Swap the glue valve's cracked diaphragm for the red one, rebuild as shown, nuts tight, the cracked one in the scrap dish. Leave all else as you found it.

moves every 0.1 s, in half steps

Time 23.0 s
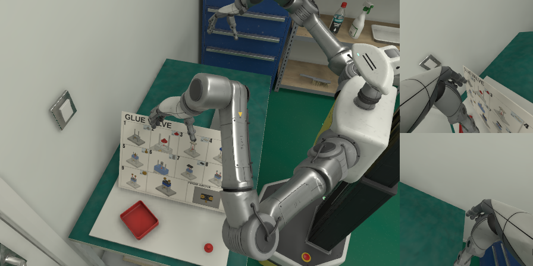C550 R530668534500600500413500549104t509490633i525612635m507613635r489613631e623653559 L487658387500600500587500451104t509510633i525388635m507387635r489387631e535663310

R504498500 L504498500
R504494500 L504492500
R504480500e496484500 L504480500e496484504
R502462500e496466500 L504462500e496466504
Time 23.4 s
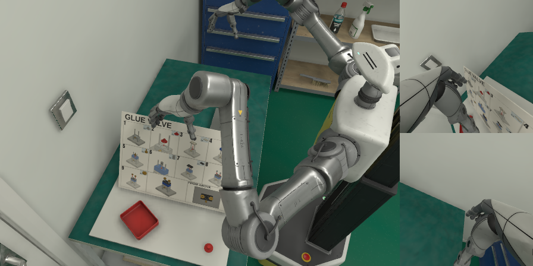C550 R530665534500600500413500549104t509490633i525612635m507613635r489613631e623652559 L487655387500600500587500451104t509510633i525388635m507387635r489387631e535662311

R504448500e496452500 L504448500e496452504
R504442500e496450498 L504442500e494450508
R504442502e496450496 L502442500e492452510
R502450500e496456498 L502448502e494458508
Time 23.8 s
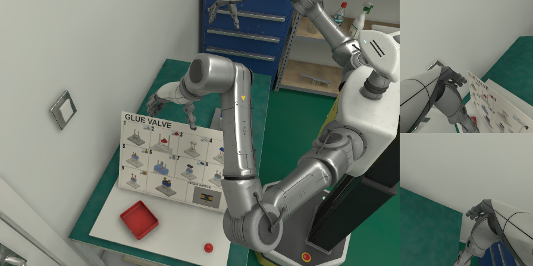C550 R530654534500600500413500549104t509490633i525612635m507613635r489613631e622641559 L487644387500600500587500451104t509510633i525388635m507387635r489387631e535652311

R502458500e498460500 L502456502e496462504
R502464500e498462502 L504464500e498462500
R504476500e500472502 L504476500e500472496
R504490500
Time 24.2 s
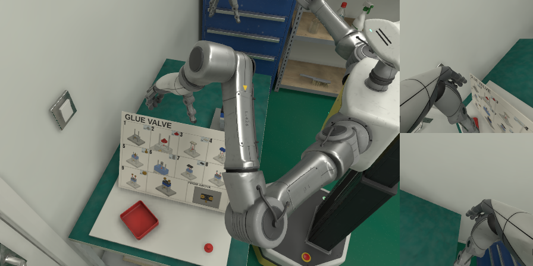C550 R530648534500600500413500549104t509490633i525612635m507613635r489613631e623633559 L487638387500600500587500451104t509510633i525388635m507387635r489387631e535644311

hold
hold
hold
hold
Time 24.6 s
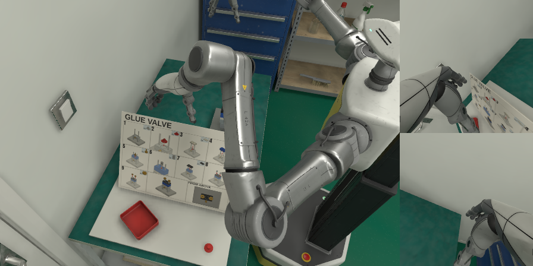C550 R530648534500600500413500549104t509490633i525612635m507613635r489613631e623633559 L487638387500600500587500451104t509510633i525388635m507387635r489387631e535644311

B497501505
B489504518
B477507536
B466510551
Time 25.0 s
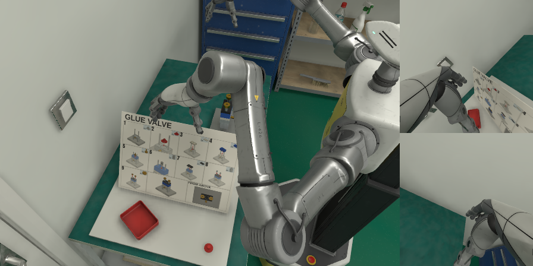C550 R526649522500600499410501543104t509490633i525612635m507613635r489613631e619633554 L493638372501600499590499457104t509510633i525388635m507387635r489387631e544643301

B459511562
B457512565
B461511560
B469509548
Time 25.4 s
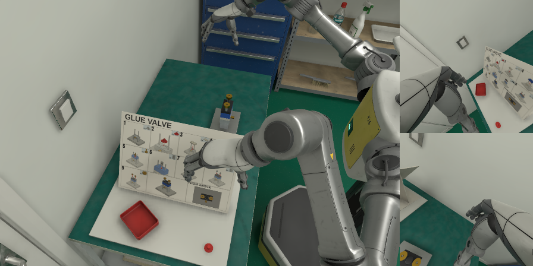C550 R523647484500600501404500527104t509490633i525612635m507613635r489613631e607633534 L517638331500600501596500473104t509510633i525388635m507387635r489387631e578643272

B480506532
hold
hold
hold
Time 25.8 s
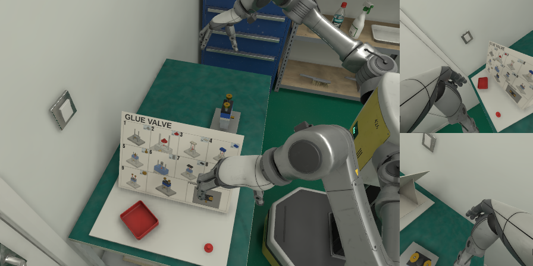C550 R522649478500600500403500523104t509490633i525612635m507613635r489613631e604633527 L522638325500600500597500477104t509510633i525388635m507387635r489387631e589644264

hold
hold
hold
hold
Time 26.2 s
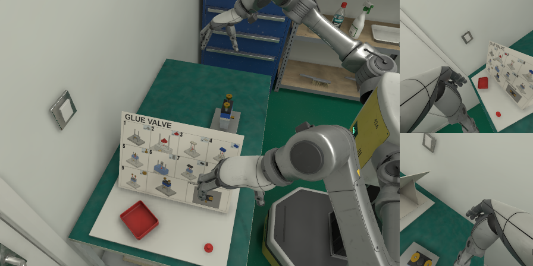C550 R523648477500600500403500523104t509490633i525612635m507613635r489613631e604633527 L522638324500600500597500477104t509510633i525388635m507387635r489387631e589643264

hold
hold
hold
hold
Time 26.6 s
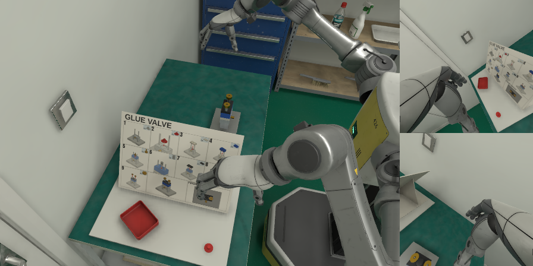C550 R522648478500600500403500523104t509490633i525612635m507613635r489613631e604633527 L522638324500600500597500477104t509510633i525388635m507387635r489387631e589644264

E488496
E462488
E430479
E408473
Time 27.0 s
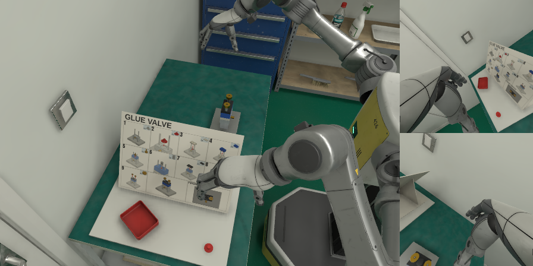C550 R522648477500600500403500523104t509490633i525612635m507613635r489613631e604633527 L522638324500600500597500477104t509510633i525388635m507387635r489387631e589644264

E407472
E429479
hold
hold
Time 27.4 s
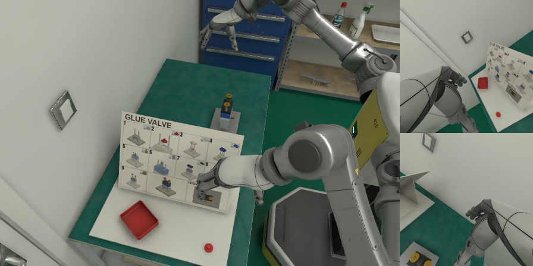C550 R522648477500600500403500523104t509490633i525612635m507613635r489613631e604633527 L522638324500600500597500477104t509510633i525388635m507387635r489387631e589644264

hold
hold
hold
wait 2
Le508486499
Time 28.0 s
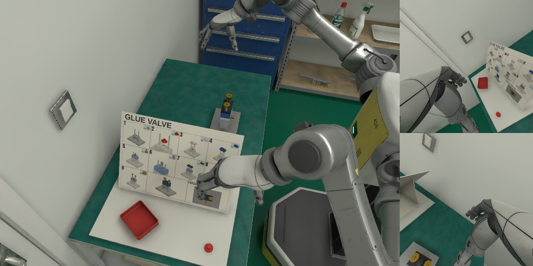C550 R522648477500600500403500523104t509490633i525612635m507613635r489613631e604633527 L522638324500600500597500477104t509510633i525388635m507387635r489387631e589644264

Le529464491
Le541450489
Le539448493
Le534458496
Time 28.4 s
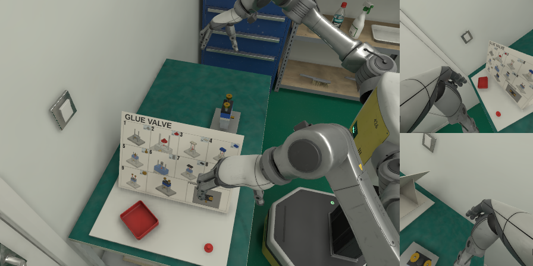C550 R523648477500600500403500523104t509490633i525612635m507613635r489613631e604633527 L522638324501600500597499477104t509510633i525388635m507387635r489387631e597634262

L502498502e528466497
Le520470501
Le516474501
Le513480502
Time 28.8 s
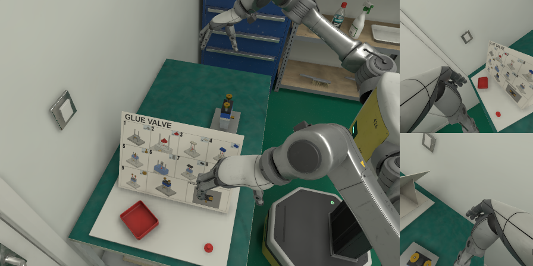C550 R522648478500600500403500523104t509490633i525612635m507613635r489613631e604633527 L522638324501600500597499477104t509510633i525388635m507387635r489387631e602628262

Le511482502
Le509482503
Le509484503
Le507484503
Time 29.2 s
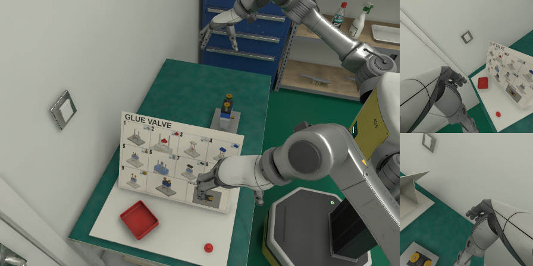C550 R522648477500600500403500523104t509490633i525612635m507613635r489613631e604633527 L522638324500600500597500477104t509510633i525388635m507387635r489387631e605624262

hold
Le505486503
Le507484505
hold
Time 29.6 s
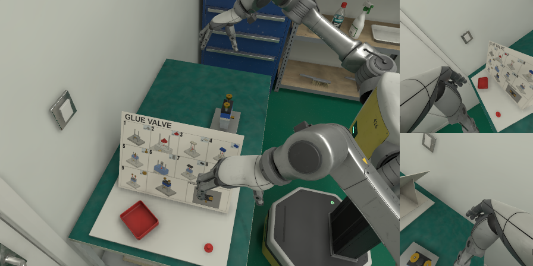C550 R522648477500600500403500523104t509490633i525612635m507613635r489613631e604633527 L522638324500600500597500477104t509510633i525388635m507387635r489387631e607621262

Le507486503
hold
hold
hold
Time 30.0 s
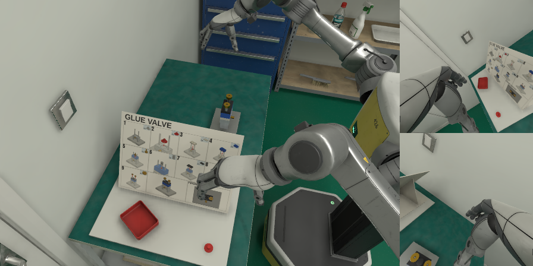C550 R522648477500600500403500523104t509490633i525612635m507613635r489613631e604633527 L522638324500600500597500477104t509510633i525388635m507387635r489387631e609620262

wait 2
Rr500498500
Rr499479500
Ri501500500r499445485
Rr500437458
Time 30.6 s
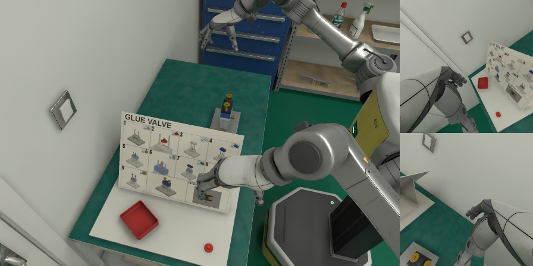C550 R522648477500600500403500523104t509490633i525612635m507613635r487573625e604633527 L522638324500600500597500477104t509510633i525388635m507387635r489387631e609620262

Rr501455444
Rr502484457
hold
Rr501500494
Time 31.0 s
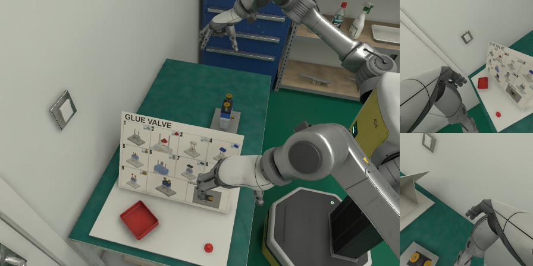C550 R522648478500600500403500523104t509490633i526612635m507613635r489543573e604633527 L522638324500600500597500477104t509510633i525388635m507387635r489387631e609620262

Rt501504501i500498501m500498500r500500498
R510498498500508500500t501507501i500494501m500495500
R515498495500516500500t502510500i500491500m500492500
R525498492500526500500t502510500i500492499m500490500
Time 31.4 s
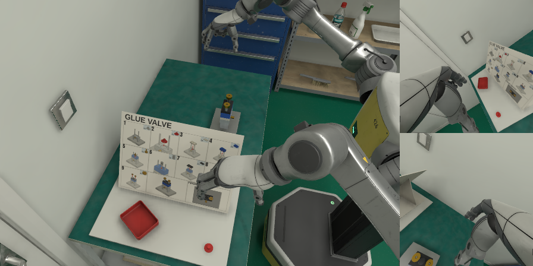C550 R524648477500600500405500530089t510499634i526603637m506606635r489543572e604632527 L522638324500600500597500477104t509510633i525388635m507387635r489387631e608620262

R531498491500534500500t502510500i500495498m500489500
R534498488500538500500t502510500i500495499m500489500e498472486
R536498486500540500500t502510500i500493500m500489500e501460484
R536498488500540500500t502511500i500490500m500489500e503456481
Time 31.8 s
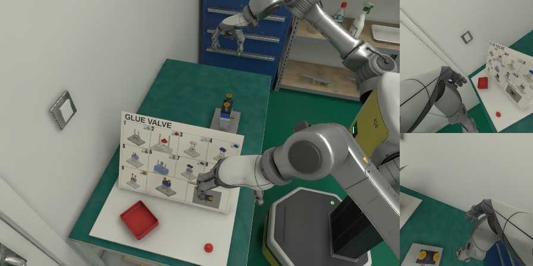C550 R531648474500600500417500555066t512511634i526595635m506592635r489543572e605626525 L522638324500600500597500477104t509510633i525388635m507387635r489387631e608620262

R534500488500538500500t502510500i500489500m500489500e501458480
R532508488500536500500t502510500i500489500m500489500e501462480
R529522491500530500500t501509500i500489500m500489500e501468482
R519550495502520498500t500503500i500489500m500495500e505478491
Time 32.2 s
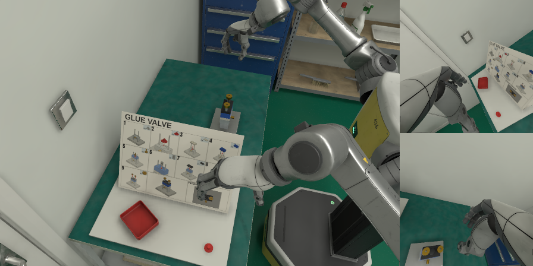C550 R536652472499600500432499573041t514523634i526581635m506579635r489543572e606618522 L522638324500600500597500477104t509510633i525388635m507387635r489387631e608620262

R510576498t500502500i500495500m500496500e506486497
R504596501t500502500i500496500e499510506
R503606504498500500500t501510498i499496499m500494498r500500498e490534510
R503612504t500499500i500499500m500499500r500500499
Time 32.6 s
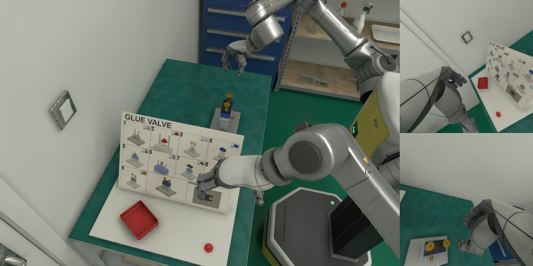C550 R537672472500600500434500575030t515528633i525575635m506574634r489543571e606619522 L522638324500600500597500477104t509510633i525388635m507387635r489387631e608620262

R502610502t500501500i500499500m500499500
R502600500t499497501i501501501m500502501r500500501
R504588499
R504564501
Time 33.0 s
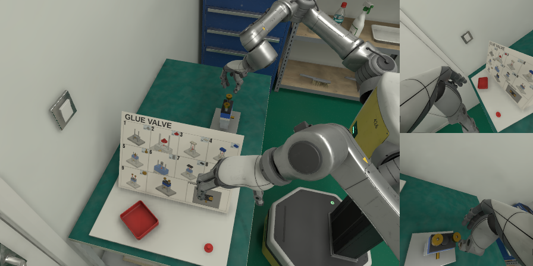C550 R537692471500600500433500575034t514526634i526576636m506575635r489543571e602629524 L522638324500600500597500477104t509510633i525388635m507387635r489387631e608620262

R502538502
R502516502
hold
hold
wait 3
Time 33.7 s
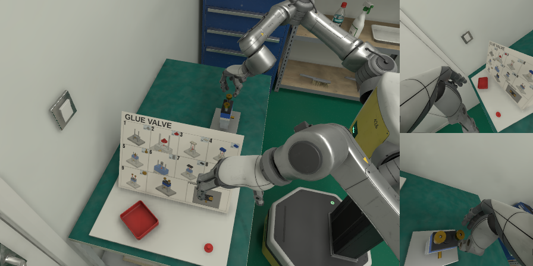C550 R537696471500600500433500575034t514526634i526576636m506575635r489543571e601632524 L522638324500600500597500477104t509510633i525388635m507387635r489387631e608620262

R505498503
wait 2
R502498502
hold
Rt500501500i500499500m500499500
R502504502
